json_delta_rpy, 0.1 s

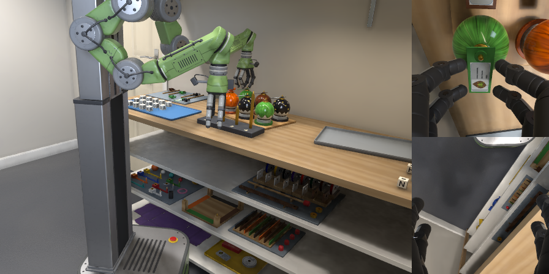R 350 -168 160, 0 0 -100, 0 100 0, 126, tips 18 -74 147, 18 74 147, -18 74 147, -18 -74 147. L 438 590 142, 0 0 -100, -70 -71 0, 32, tips 18 24 147, 18 -24 146, -18 -24 147, -18 24 147. Base. Camera 435 -1280 478, -10 94 -33, 99 12 4

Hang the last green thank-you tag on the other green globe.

{"left": {"position": {"x": -16.3, "y": 5.6, "z": 2.3}, "rotation": {"roll": -0.1, "pitch": 0.0, "yaw": -3.5}, "grip": 0.25}}
